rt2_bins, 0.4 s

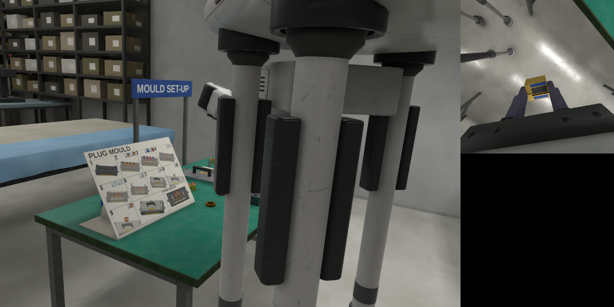R 451 -202 123, 0 0 -100, 98 19 0, 40. Base. Camera -444 304 523, 95 -23 -22, -22 -97 6

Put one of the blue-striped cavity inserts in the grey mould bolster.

0 128 128 128 128 128 128 255 181 78 152
